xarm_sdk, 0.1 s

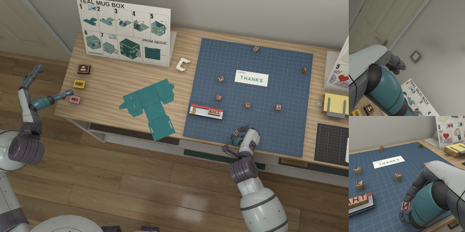R 602 -540 61, 40 33 -85, 63 -78 0, 5, tips 22 40 153, 24 77 154, 9 54 86. L 711 115 459, 75 -59 -30, -63 -78 -5, 119, tips 21 13 152, 30 -130 154, 6 -130 154. Base. Camera 303 -375 1483, 26 7 -96, 0 -100 -8
right.set_servo_cartesian([602.0, -540.2, 61.2, 179.9, -31.4, 39.0])
right.set_gripper_position(38)
right.move_thumb(21.5, 39.9, 152.7)
right.move_index(24.1, 76.9, 154.4)
right.move_middle(9.0, 54.2, 85.7)
left.set_servo_cartesian([711.3, 115.4, 459.2, -169.9, -72.5, -48.4])
left.set_gripper_position(850)
left.move_thumb(21.3, 13.5, 151.9)
left.move_index(29.9, -129.6, 153.6)
left.move_middle(5.8, -130.1, 154.5)
base.move(0.0, 0.0, 0.0)

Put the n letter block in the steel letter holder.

right.set_servo_cartesian([624.6, -516.5, 83.1, 179.9, -31.4, 45.5])
right.set_gripper_position(0)
right.move_thumb(22.6, 51.8, 149.3)
right.move_index(25.3, 65.4, 150.6)
right.move_middle(9.0, 54.2, 81.7)
left.set_servo_cartesian([712.0, 115.5, 458.9, -170.0, -72.5, -48.3])
base.move(0.1, -0.2, 0.0)
